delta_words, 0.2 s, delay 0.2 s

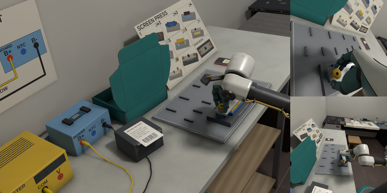R 184 696 1008, 1 100 0, -21 0 98, 32, tips 15 23 124, 24 70 126, 7 70 126, -10 42 58, -22 40 52. Base. Camera 771, -6 53 85, 99 12 0

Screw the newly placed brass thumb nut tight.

R right 2 ccw 51 close 1t500501500i500501500m500500499r500497506l501498507 B500500500
